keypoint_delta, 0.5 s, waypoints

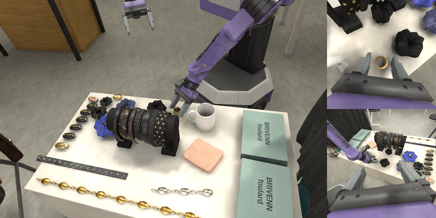R -153 433 890, 17 57 -80, -97 -3 -23, 94. L -28 729 671, -52 79 -33, -54 0 84, 57. Camera 759, -9 73 68, 99 12 0

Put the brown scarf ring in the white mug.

L502493502514500478486500521
